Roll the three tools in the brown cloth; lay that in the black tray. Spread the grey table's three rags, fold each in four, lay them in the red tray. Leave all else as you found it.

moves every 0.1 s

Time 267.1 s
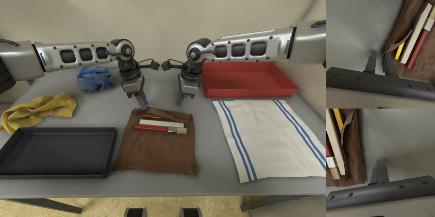C549 R515601346479598500499500600000e579523303 L482602341525596484501483401020e418534301 E500549

R500490499 L500502506506500500500
R500490498 L500501507507500500500
R500489497 L500501509508500500500
R500489496 L500501510507500500500
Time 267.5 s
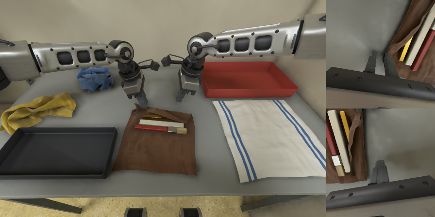C549 R515597345479598500499500600000e580521302 L482603344524597494501494400020e416533301 E500549

R500490495 L500500510506500500500
R500492492 L500499510505500500503
R500494484 L500495510
R500496476 L500491510
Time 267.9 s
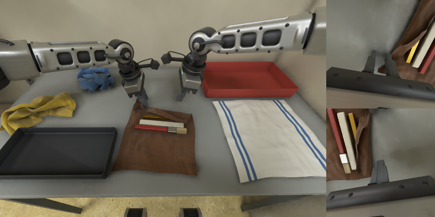C549 R515593341479598500499500600000e582518301 L482602348524597500501500400023e417533301 E500549

R500497471 L500486508
R500498471 L500485505500500500504
R500500476500500499500 L497487503500501500500
R499502482499501498500 L492489501501503501500
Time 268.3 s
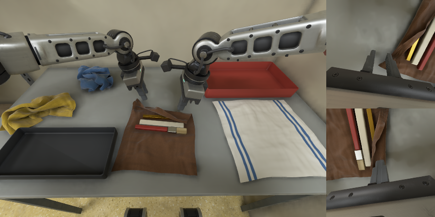C549 R515592329480598500499500600000e587515299 L482596351524597500500500400027e417531301 E500549

R496503486499502497500 L486490500501505501500
R495505487499502495500 L482491498501507501500
R495506489500502494500e486492504 L477493498502508501500
R494506490500503494500 L475493498502509501503
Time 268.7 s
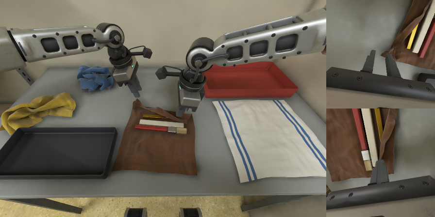C549 R513594324486599500502500600000e583513300 L474592350523597500491502400027e412529299 E500549

R494506491500504494500 L475493498502509501500
R495506492499503494500 L477494499502509501500
R496505494500502495500 L480496499502507501500e488495493
R497504495500502496500 L484497499501506501500
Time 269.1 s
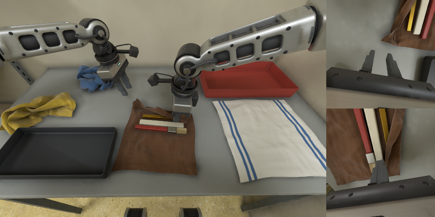C549 R511596320494600500507500600000e577511302 L464590350522598501479505402030e406527295 E500549

L492498499
R499501499
R500500500
hold
R500501500
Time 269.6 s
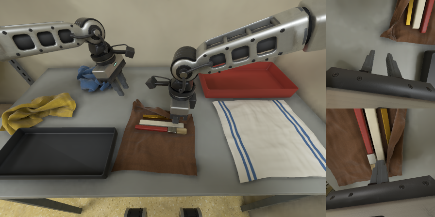C549 R510597320496600500508500600000e575511302 L462590350521598500476505403030e405527295 E500549

R500505500 L500500500
R500509501
R500510501
R500509502
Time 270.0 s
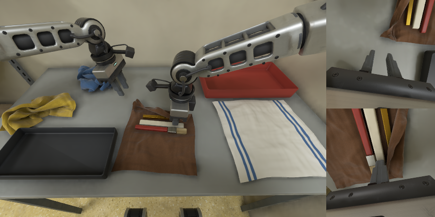C549 R510600320496600500508500600000e575513303 L462590350521598500476505403030e405527295 E500549

R500505503
R500502505
R500500508
R500500510
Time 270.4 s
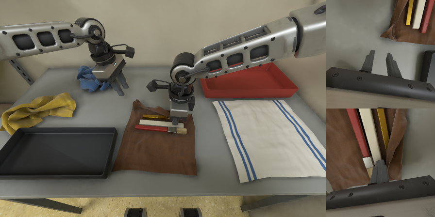C549 R510602322496600500508500600000e574514303 L462590350521598500476505403030e405527295 E500549

R501500512
R501500514
R501500514
R500500514
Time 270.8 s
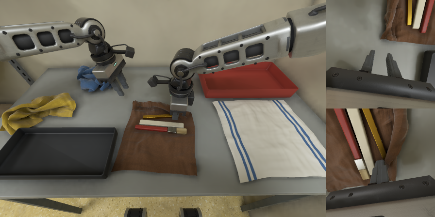C549 R511602328496600500508500600000e574516304 L462590350521598500476505403030e405527295 E500549

R500500514
R501500513
R501500511
R501500508
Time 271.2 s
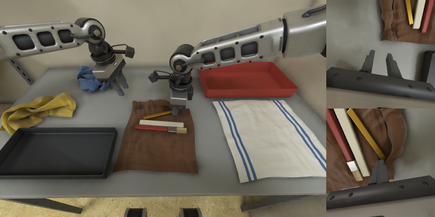C549 R511602333496600500508500600000e572517304 L462590350521598500476505403030e405527295 E500549

hold
R500500502
hold
hold
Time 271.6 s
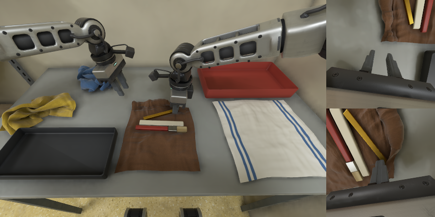C549 R511602334496600500508500600000e572518304 L462590350521598500476505403030e405527295 E500549

hold
hold
R502498500
R505496500
R507496502
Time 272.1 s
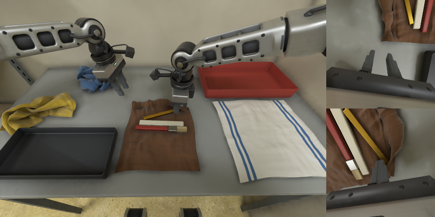C549 R512601334496600500508500600000e573517304 L462590350521598500476505403030e405527295 E500549

R507498505
R508499508500499499500
R508500511500498499500
R508500513500498500500
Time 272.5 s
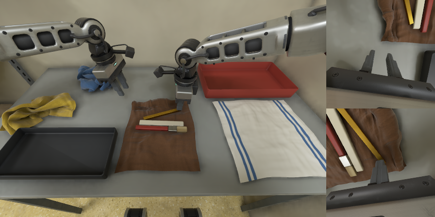C549 R516600338497600500506500600000e575518304 L462590350521598500476505403030e405527295 E500549

R508501513500498500500
R507501512500497500500
R506501511
R505503510500498500500
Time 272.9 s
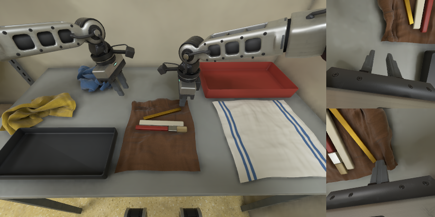C549 R518601343497600500503500600000e575519304 L462590350521598500476505403030e405527295 E500549

R504506508500497500500
R503507507500497500500
R502507508
R502505509500499500500
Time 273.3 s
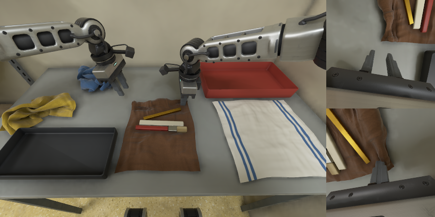C549 R520603346496600500500500600000e574522304 L462590350521598500476505403030e405527295 E500549

R502502511
R503501512
R502500513
R502500513
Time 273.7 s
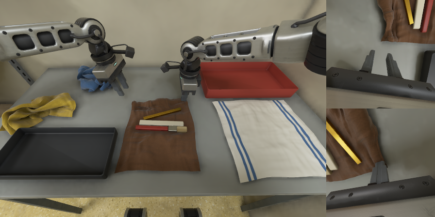C549 R521604352496600500499500600000e572524305 L462590350521598500476505403030e405527295 E500549

R501499511501500500510
R500497508500500500507
R500493506500500500514
R500489505
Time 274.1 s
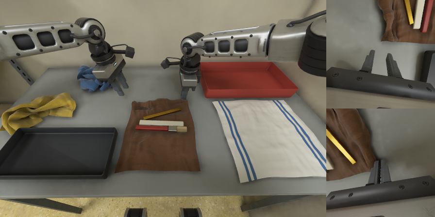C549 R521602355496600500499500600014e570525305 L462590350521598500476505403030e405527295 E500549

R500485505501500500516
R500485504
R500487503
R500493501
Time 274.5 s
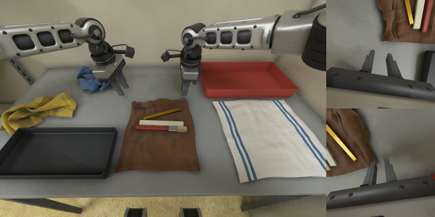C549 R521596356496600501499499600020e570522305 L462590350521598500476505403030e405527295 E500549

R500498500
hold
hold
R495499493500500500514
R491497485500500500534
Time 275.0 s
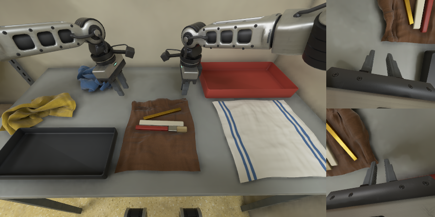C549 R520596355496600500499500600022e570521305 L462590350521598500476505403030e405527294 E500549

R488495479e502488498
R486495477500500500518
R485496476
R485497477499500500510
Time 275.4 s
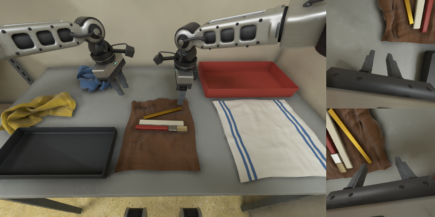C549 R514593346497600500499499600070e571516304 L462589350521598500476505403030e405527295 E500549

R485498478
R483500478500500500509
R483501478500500499500
R483501477500500499508
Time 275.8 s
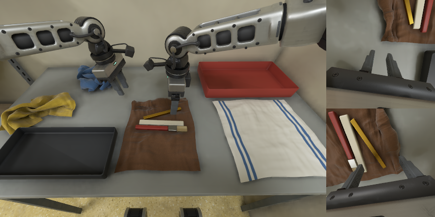C549 R508593336497600500499500600089e569514304 L462589350521598500476505403030e405527295 E500549

R483502478500500499500
R483502479500500499505
R485503481
R487503484500500499500
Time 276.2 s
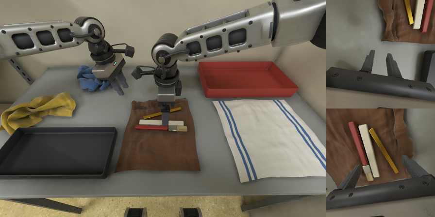C549 R501594328499600500499500600102e565513305 L462589350521598500476505403030e405527295 E500549

R491504488
R494504493499500499500
R497507496
R499509499500500500503
